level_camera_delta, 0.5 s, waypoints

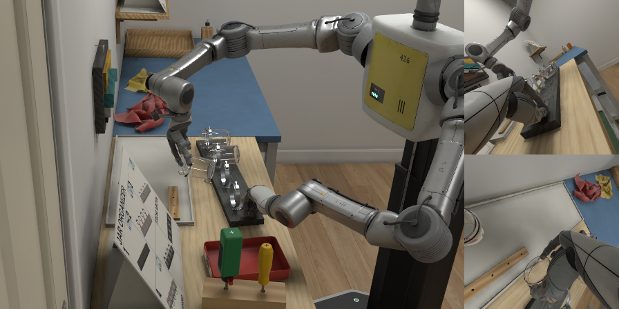R -98 855 1598, 34 87 -34, -34 46 82, 39, tips 12 13 134, 18 87 135, 7 48 68, -11 47 60. L 121 935 1456, -23 88 42, 42 48 -77, 0, tips 20 -55 131, 24 -63 137, 6 -48 131, -11 -55 131. Camera 968, 3 46 89, 100 -6 0

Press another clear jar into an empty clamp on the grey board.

R516524502507501498485t503532494i501470493m500500500r500499500 L501504500500500499501t502480489i497520491m500501500
